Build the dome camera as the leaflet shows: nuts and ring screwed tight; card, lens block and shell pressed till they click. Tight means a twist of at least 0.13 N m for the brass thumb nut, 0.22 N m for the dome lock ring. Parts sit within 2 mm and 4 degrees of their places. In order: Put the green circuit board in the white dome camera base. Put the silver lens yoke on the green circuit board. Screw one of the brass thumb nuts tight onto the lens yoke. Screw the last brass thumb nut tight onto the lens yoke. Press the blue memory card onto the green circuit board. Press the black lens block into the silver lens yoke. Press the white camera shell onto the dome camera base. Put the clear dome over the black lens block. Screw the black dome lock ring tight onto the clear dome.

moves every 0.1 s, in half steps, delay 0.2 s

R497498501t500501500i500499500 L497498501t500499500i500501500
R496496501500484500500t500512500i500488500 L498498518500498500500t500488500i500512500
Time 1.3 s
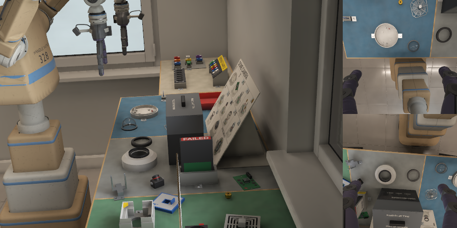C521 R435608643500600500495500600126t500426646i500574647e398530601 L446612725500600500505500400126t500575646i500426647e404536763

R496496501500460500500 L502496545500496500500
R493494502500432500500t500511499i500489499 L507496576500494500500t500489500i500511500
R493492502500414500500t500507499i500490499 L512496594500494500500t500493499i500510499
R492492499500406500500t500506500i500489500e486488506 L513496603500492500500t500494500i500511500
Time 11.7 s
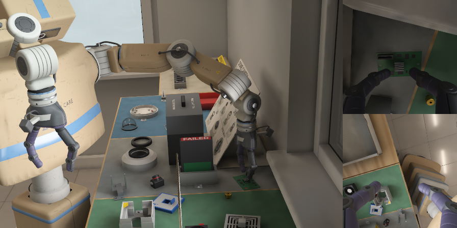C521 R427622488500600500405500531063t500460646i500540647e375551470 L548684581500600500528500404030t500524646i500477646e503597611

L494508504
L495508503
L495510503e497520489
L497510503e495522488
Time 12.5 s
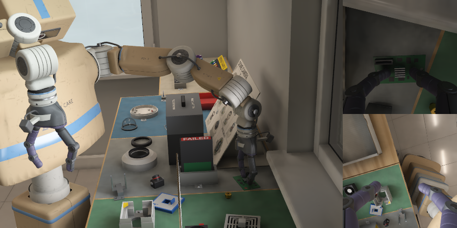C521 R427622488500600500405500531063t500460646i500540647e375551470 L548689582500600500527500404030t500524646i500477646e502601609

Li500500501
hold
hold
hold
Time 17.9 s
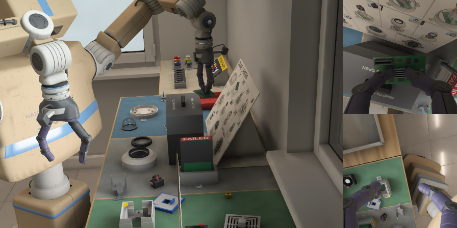C521 R433622500500600500403500523063t500460646i500540647e384551477 L519632643500600501538500408012t500515646i500486646e478558678

B463535576
B461536580
B463536577
B466534572
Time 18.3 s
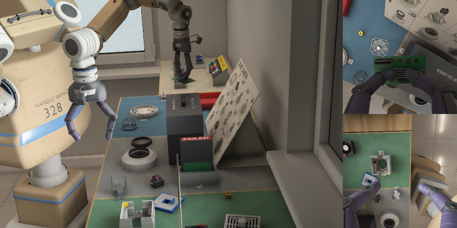C521 R444621530500600500400500503063t500460646i500540647e400551497 L500632687500600500556500417012t500515646i500486646e452558713

B471529561
B475524551
B481519540
B488512526
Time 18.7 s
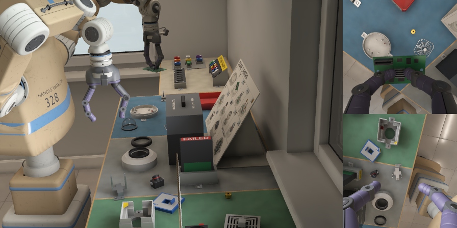C521 R448621562500600499402500482063t500460646i500540647e412551520 L471632727500600500572500430012t500515646i500486646e419558741

hold
hold
hold
hold
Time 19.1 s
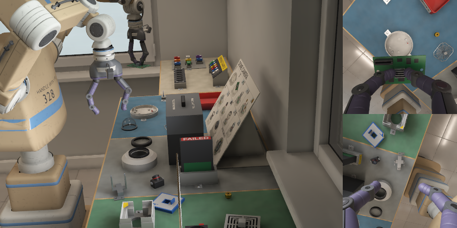C521 R448621574500600500403500474063t500460646i500540647e416551530 L456632740500600500577500437012t500515646i500486646e404558751

hold
hold
hold
hold
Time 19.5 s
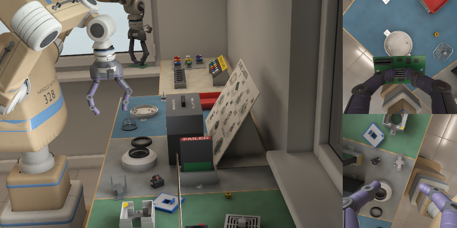C521 R448621573500600500403500474063t500460646i500540647e416551530 L457632740500600500577500436012t500515646i500486646e404558751

L499520502500474500500
L500546506500446500500
L501574511500422500500
L503588509500416500500
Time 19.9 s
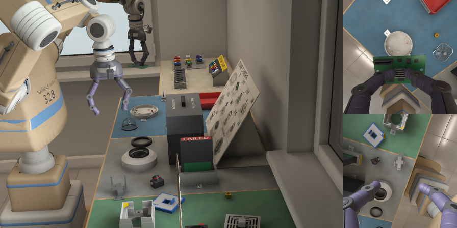C521 R448621573500600500403500474063t500460646i500540647e416551530 L457634740500600500581500441012t500515646i500486646e404558751

L499602508500430500500
L499610504501452498500
L497616501501476498500e522574522
L498612499e524576518
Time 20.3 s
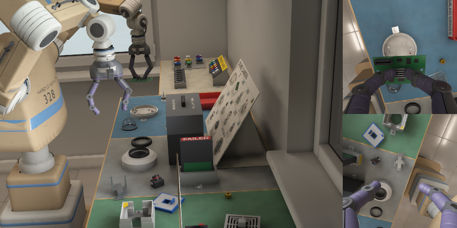C521 R448621573500600500403500474063t500460646i500540647e416551530 L458652742499600500600501490012t500515646i500486646e408569757

L498588499e520564511
L498562499499500497500e513548506
L496532499
L499508497
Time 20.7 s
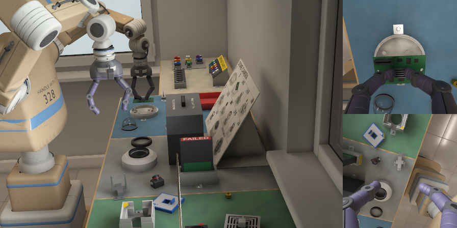C521 R448621573500600500403500474063t500460646i500540647e416551530 L458675743499600500600501501012t500515646i500486646e412583761

hold
hold
hold
hold
hold
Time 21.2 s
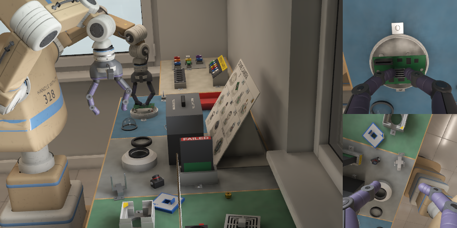C521 R448621573500600500403500474063t500460646i500540647e416551530 L458679743500600500600500501012t500515646i500486646e413587761

hold
L499496497
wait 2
L498496499
L498498499
L496502501
L496506501
L496508499
L496508499e504512499
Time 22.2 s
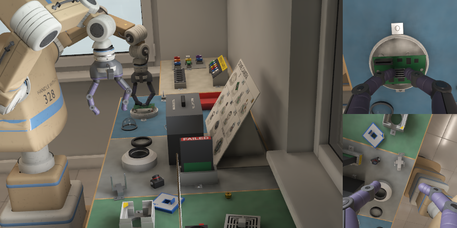C521 R448621573500600500403500474063t500460646i500540647e416551530 L458680743500600500600500501012t500515646i500486646e413587761

L498506499e504518501
L498506499
L499506497
L497508497
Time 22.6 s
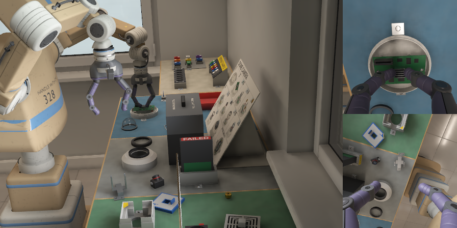C521 R448621573500600500403500474063t500460646i500540647e416551530 L458682743500600500600500501012t500515646i500486646e413589762

L499506497
L498506499
L498506499
L497506497
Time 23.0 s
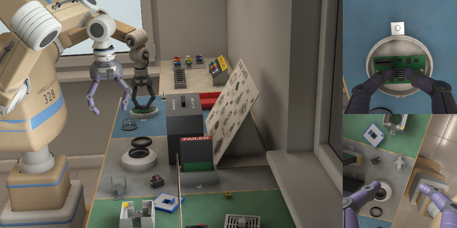C521 R448621573500600500403500474063t500460646i500540647e416551530 L458684743500600500600500501012t500515646i500486646e413591762

hold
hold
L498498499
hold
R498504499 Lt500493497i500511496
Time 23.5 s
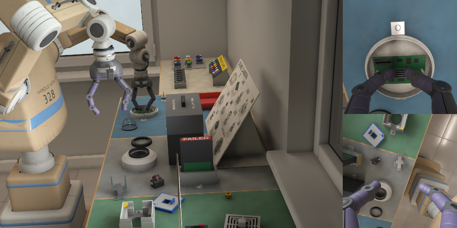C521 R448621573500600500403500474063t500460646i500540647e416551530 L458685743500600500600500501012t500515646i500486646e413591762

R497518501e502502501 Lt500499500i500501500
R497534501e503502499 L499492497t500502500i500498500
R497548501e504504499 L499484497t500504500i500496500
R497554501e511512497 L499472497t500509500i500492500
R496556501e520520498 L496458499t500508500i500492500
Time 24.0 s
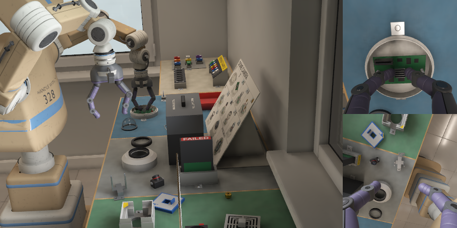C521 R448625574500600500403500474063t500460646i500540647e416551529 L458685743500600500600500501015t500516646i500484647e413591762

R496554501 L503440490500504500500t500505500i500494500
R497556501 L516424476500510500500
R498556499 L532418458502516501500
R498558499 L544416443502522501500e547444446
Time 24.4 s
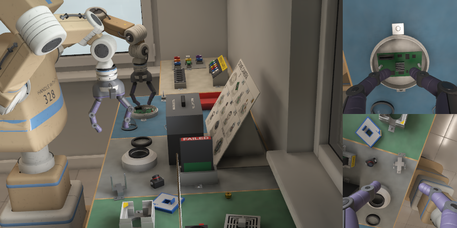C521 R448637574500600500403500474063t500460646i500540647e419555529 L458677742501600500600499500031t500524646i500477647e412588762

R499556497 L550420434499526502500e549434432
R496556499 L554418431500528500500e548436423
R496556499 L554418431500528500500e544438413
R496556499 L551418432500526500500e540444408
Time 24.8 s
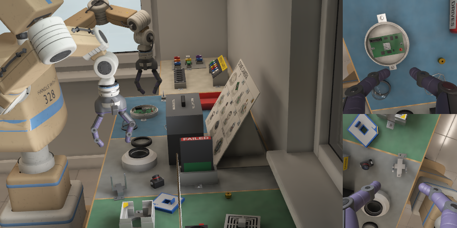C521 R448650575500600500403499474063t500460646i500540647e425561529 L467661732500600500599500486032t500524646i500476647e419577753

R498556499 L553418433500526500500
R498556499 L553420433500528500500
R498550499 L547426439500526500500e528464387
R496540499 L536442453500520500500e519474401
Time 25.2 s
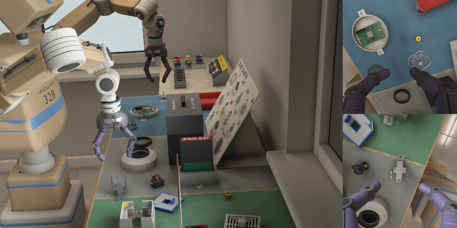C521 R448662575500600500403500474063t500460646i500540647e430567529 L478645718500600500594500467032t500524646i500476647e427565735

R496524499 L522462469501512498500
L509482486
R499500502
L497498503
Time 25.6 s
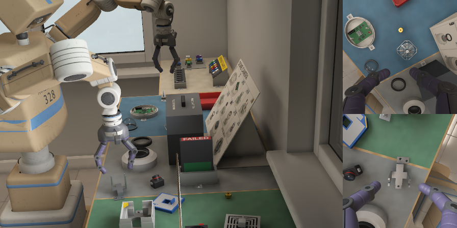C521 R448671574500600500403500474063t500460646i500540647e434573530 L487632708500600501588500453032t500524646i500476647e431559716

hold
hold
hold
hold
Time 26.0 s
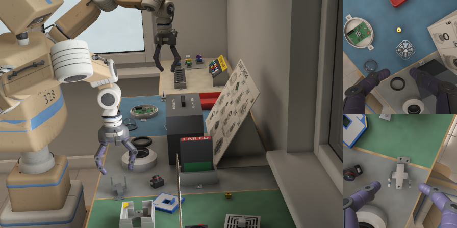C521 R448671575500600500403500474063t500460646i500540647e434573530 L487632707500600500588500453032t500524646i500476647e431559715

L493502502
hold
hold
hold
R496530505500504500500
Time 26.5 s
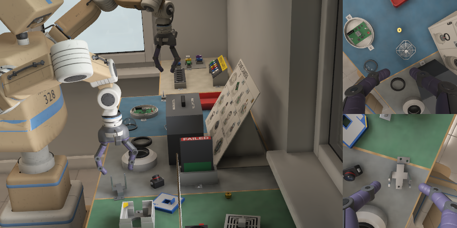C521 R448671575500600500403500474063t500460646i500540647e434573530 L487632708500600500588500453032t500524646i500476647e431559716

R495558509500506500500
R496556505
R497530501
R497512501501500498500
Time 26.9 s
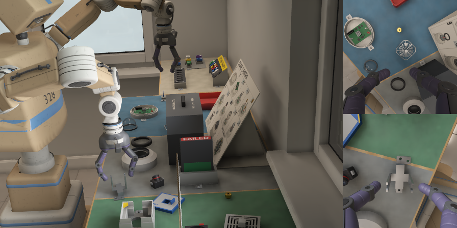C521 R448679576499600500403499477063t500460646i500540647e436578532 L487632708500600500588500453032t500524646i500476647e431559716

hold
hold
hold
hold
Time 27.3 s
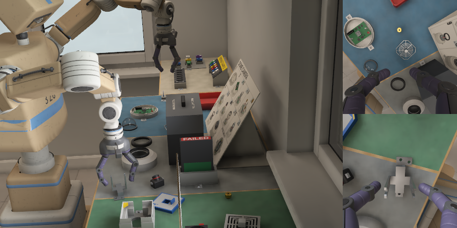C521 R448682576500600500403500477063t500460646i500540647e438581532 L487632708500600500588500453032t500524646i500476647e431559716

Rt500505500i500495500
hold
Rt500505500i500495500
Rt500505500i500495500
Rt500505500i500495500
Rt500505500i500495500
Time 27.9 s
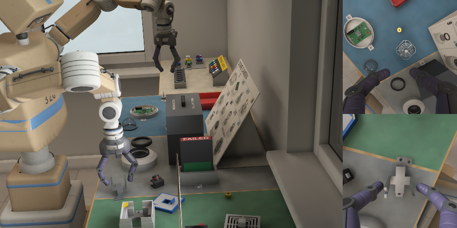C521 R448682576500600500403500477054t500464646i500535647e438581532 L487632708500600500588500453032t500524646i500476647e431559716

Rt500505500i500495500
Rt500505500i500495500
Rt500501500i500499500
Rt500508498i500488497
Rt500516495i500476493
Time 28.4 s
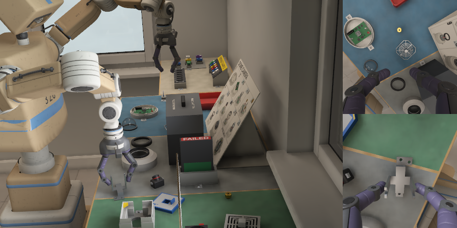C521 R448682576500600500403500477043t500470647i500530647e438581532 L487632708500600500588500453032t500524646i500476647e431559716

Rt500523491i500467487
Rt500522492i500468488
Rt500523492i500467487
hold
hold
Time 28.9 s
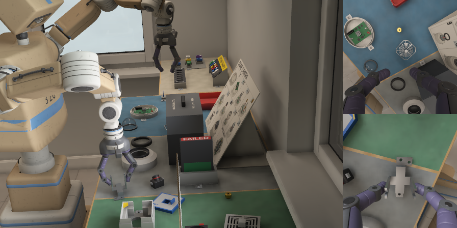C521 R448682576500600500403500477039t500473645i500529646e438581532 L487632708500600500588500453032t500524646i500476647e431559716

R498482499
R498460499
R499426502
R504400508500498500500
R521386519500496500500
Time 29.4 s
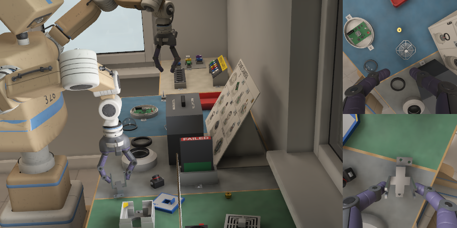C521 R448678576500600500403500477039t500473645i500529646e437579532 L487632708500600500588500453032t500524646i500476647e431559716

R536384531500492500500
R547384538499490502500e480436548
R549384543499488502500
R547384542500488500500e479438571
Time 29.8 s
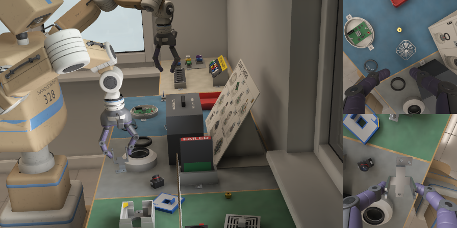C521 R452657579501600500403501474039t500473645i500529646e431566533 L487632708500600500588500453032t500524646i500476647e431559716

R544390539500490500500e475440578
R538410531500492500500e478452575
R528436524501494498500
R513464512
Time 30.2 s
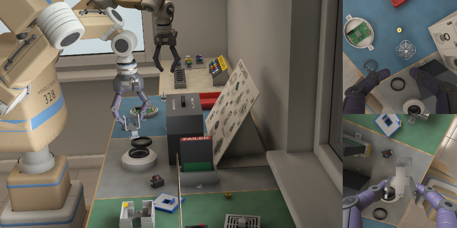C521 R462633588499600500406500466039t500473645i500529646e426552546 L487632708500600500588500453032t500524646i500476647e431559716

hold
hold
hold
hold
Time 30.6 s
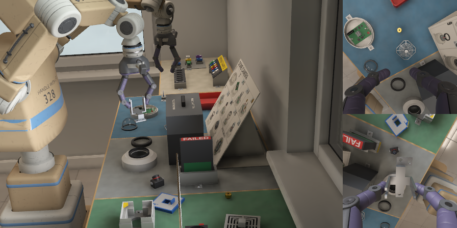C521 R466624591500600501407500464039t500473645i500529646e423548554 L487633708500600500588500453032t500524646i500476647e431559716

hold
B500502502
B501509506
B502519513
B502529520
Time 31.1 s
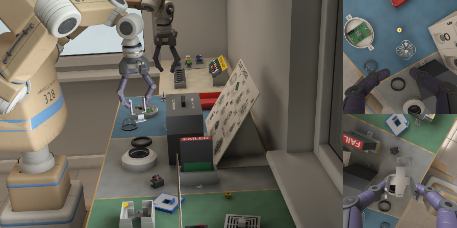C521 R466625591500600501407500464039t500473645i500529646e423548554 L487632708500600500588500453032t500524646i500476647e431559716

B503538527
B503547534
B504554539
B504560543
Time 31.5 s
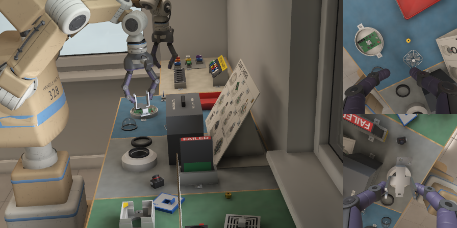C521 R469625607500600501409500459039t500473645i500529646e428548568 L483632725500600501591500458032t500524646i500476647e427559731

B504567547
B504570549
B504572551
B504572552
